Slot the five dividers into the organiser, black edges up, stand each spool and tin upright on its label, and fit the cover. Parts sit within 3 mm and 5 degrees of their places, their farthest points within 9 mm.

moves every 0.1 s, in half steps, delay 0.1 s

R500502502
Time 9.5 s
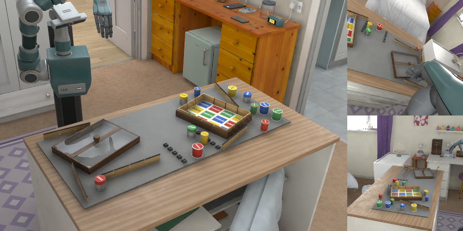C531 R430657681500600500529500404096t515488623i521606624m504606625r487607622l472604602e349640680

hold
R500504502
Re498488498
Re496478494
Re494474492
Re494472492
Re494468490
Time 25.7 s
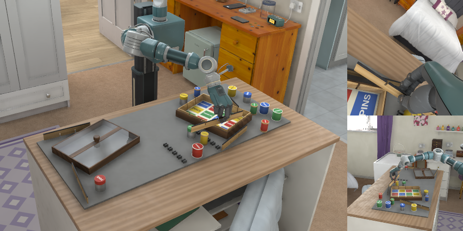C531 R561717606500600500553500415000t515540624i523554625m505554625r490543556l478542551e471660658

R496498502 B500547499
B500539499
B500531500
B500523500
B500515500
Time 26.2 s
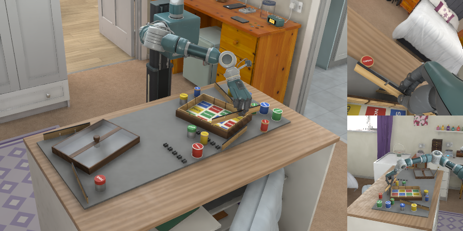C531 R577717616500600500553500415000t515540624i523554625m505554625r490543556l478542551e487660669

hold
hold
Rt502515494i498491497m500493498
hold
hold
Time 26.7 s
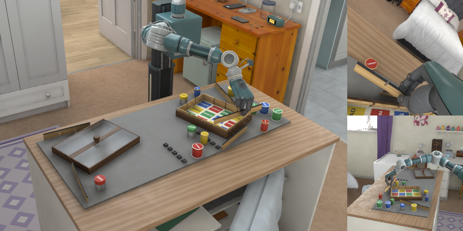C531 R577717616500600500553500415000t515540624i523553626m506554626r490543556l478542551e488660669

hold
hold
hold
hold
R490500508498512500500
R480500514498524500500
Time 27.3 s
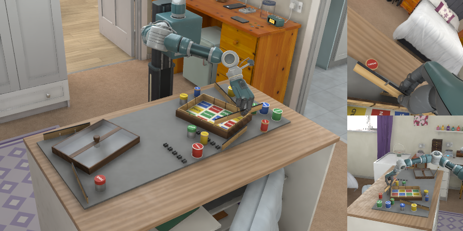C531 R578717617500600500552500415000t515540624i523553626m506554626r490543556l478542551e488660670

R474500519498532500500
R472498519498538500500
R470500521498540500500
R470500521498538500500
R468502519498538502500
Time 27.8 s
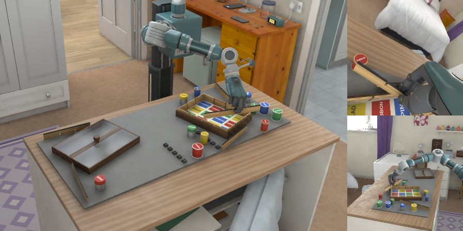C531 R571717621500600498523498403000t515540624i523553626m506554626r490543556l478542551e486655671

R470500519498538502500
R470500521498538502500
R470500521498540500500
R470500519498540502500m500493495
R470500519498538502500
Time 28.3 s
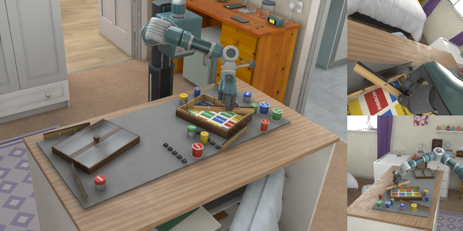C531 R562718625498600497487496401000t515540624i523553626m506554626r490543556l478542551e487652673

R470502519498538502500
R470502519498538502500e516492506
R470502521498538502500
R472500521498538502500
R472502519498536502500
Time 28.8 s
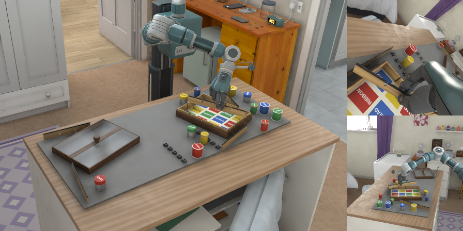C531 R554718630496600496454494411000t515540624i523553626m507554625r490543556l478542551e490650674

R476504515500532502500
R484514510500522502500
R494522508500510502500
R498518504
hold
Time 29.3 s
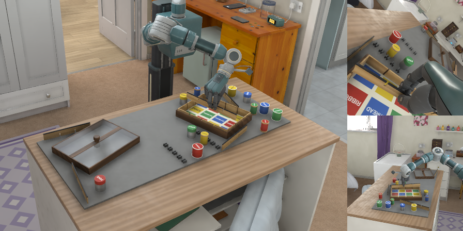C531 R550722632494600497437493423000t515540624i523553626m507554625r490543556l478542551e492652673

hold
hold
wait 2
R500496504
R500496502
R500496502
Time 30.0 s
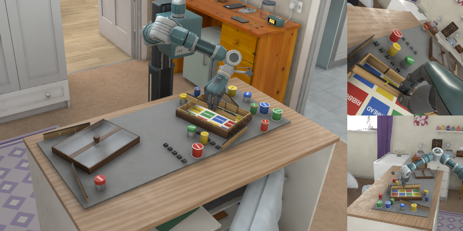C531 R550722632493600497437493422000t515540624i523553626m507554625r490543556l478542551e492652673

hold
hold
R502500504498502500500
R506504504
R508508504496502498500
R506510504496502498500
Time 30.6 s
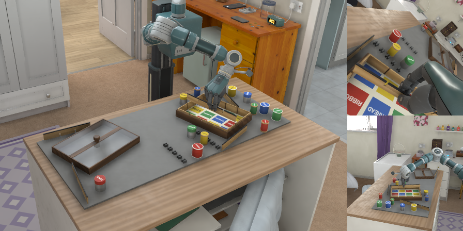C531 R551723632494600495436492424000t515540624i523553626m507554625r490543556l478542551e493652673

R500510502
R498508500
R498506500
R500506502m499493497
R500506504
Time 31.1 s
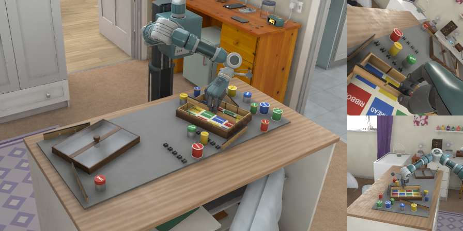C531 R550726631494600494436492424000t515540624i523553626m506554625r490543556l478542551e493653673

R502508504
R502508504
R500506504498500500500
R500506504498500498500
R502504502
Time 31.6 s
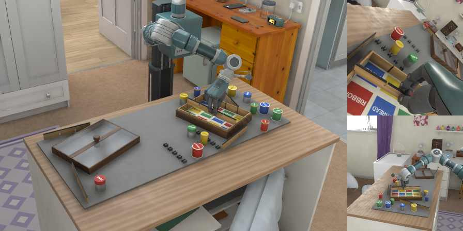C531 R551727631495600494436492424000t515540624i523553626m506554625r490543556l478542551e493654673

R504502502500502500500
hold
R502500502500498500500
R498500500
R498502502498498498500
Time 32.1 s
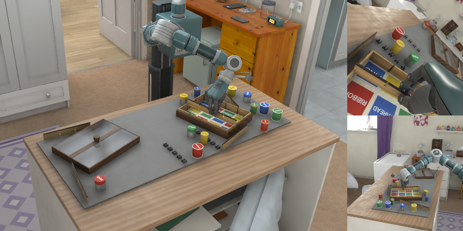C531 R551728631495600494436492424000t515540624i523553626m506554625r490543556l478542551e493655672

R500504504496500498500
R500506506496502498500
R500508506498502498500
R498508504
R498508504
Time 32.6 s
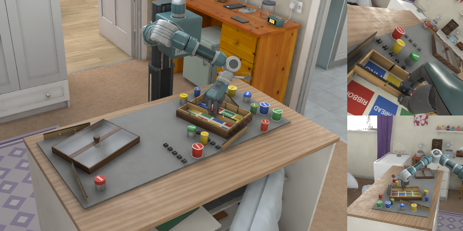C531 R551730631497600492435492424000t515540624i523553626m506554625r490543556l478542551e493655672

R498508504
R500510504
R500510504
R500510504
R500508504
